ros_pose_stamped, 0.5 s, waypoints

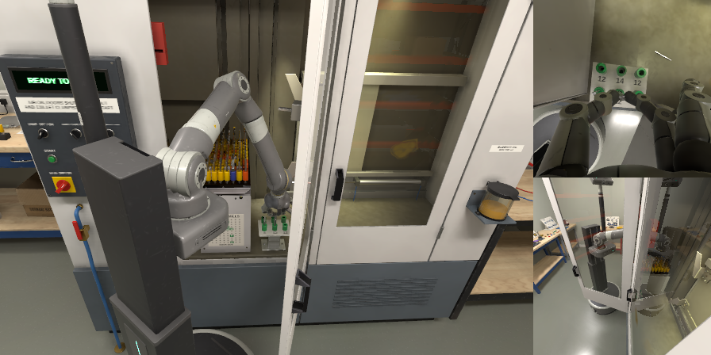R 605 56 823, 33 25 -91, 70 -71 6, 6, tips 0 -16 175, 30 106 172, 0 13 178, -30 106 172. Base. Camera -384 -620 1717, 69 52 -51, 61 -79 3
pose: {position: {x: 0.6047, y: 0.0561, z: 0.8227}, orientation: {x: -0.901, y: -0.378, z: -0.205, w: 0.050}}
gripper: {position: 0.0058}
thumb: {thumb_x: 0.0000, thumb_y: -0.0162, thumb_z: 0.1751}
index: {index_x: 0.0303, index_y: 0.1059, index_z: 0.1717}
middle: {middle_x: 0.0000, middle_y: 0.0129, middle_z: 0.1777}
ring: {ring_x: -0.0303, ring_y: 0.1059, ring_z: 0.1717}
base: {forward: 0.0000, left: 0.0000, turn_left: 0.000}

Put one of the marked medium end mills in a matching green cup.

pose: {position: {x: 0.6039, y: 0.0557, z: 0.8210}, orientation: {x: -0.898, y: -0.380, z: -0.213, w: 0.056}}
gripper: {position: 0.0000}
thumb: {thumb_x: 0.0000, thumb_y: -0.0132, thumb_z: 0.1741}
index: {index_x: 0.0303, index_y: 0.1069, index_z: 0.1717}
middle: {middle_x: 0.0000, middle_y: 0.0079, middle_z: 0.1758}
ring: {ring_x: -0.0303, ring_y: 0.1069, ring_z: 0.1717}
base: {forward: 0.0001, left: 0.0000, turn_left: -0.001}
